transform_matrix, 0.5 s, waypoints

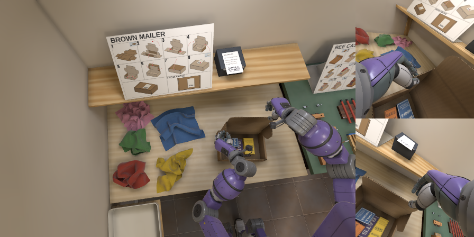R 642 -73 336, 0 0 -100, 99 -12 0, 24, tips 15 27 124, 21 66 125, 4 67 125, -12 67 122. L 611 101 189, 71 -36 -60, -36 -92 13, 0, tips 15 -39 123, 21 -53 124, 4 -53 125, -12 -52 121. Base. Camera 375 358 1216, 32 -3 -95, -13 -99 -1
right matrix: 0.118 0.993 0.000 0.642 0.993 -0.118 -0.004 -0.073 -0.004 0.001 -1.000 0.336; gripper: 0.024; thumb: 0.015 0.027 0.124; index: 0.021 0.066 0.125; middle: 0.004 0.067 0.125; ring: -0.012 0.067 0.122
left matrix: 0.604 -0.361 0.711 0.611 -0.128 -0.924 -0.360 0.101 0.787 0.126 -0.604 0.189; gripper: 0.000; thumb: 0.015 -0.039 0.123; index: 0.021 -0.053 0.124; middle: 0.004 -0.053 0.125; ring: -0.012 -0.052 0.121
base: 0.000 0.000 0.000

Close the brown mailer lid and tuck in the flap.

right matrix: 0.117 0.993 0.001 0.634 0.993 -0.117 -0.001 -0.077 -0.001 0.001 -1.000 0.297; gripper: 0.015; thumb: 0.015 0.032 0.124; index: 0.021 0.062 0.125; middle: 0.004 0.063 0.125; ring: -0.012 0.062 0.122
left matrix: 0.604 -0.360 0.711 0.611 -0.125 -0.924 -0.362 0.101 0.787 0.130 -0.603 0.189; thumb: 0.016 -0.058 0.116; index: 0.020 -0.048 0.122; middle: 0.005 -0.045 0.121; ring: -0.012 -0.049 0.120
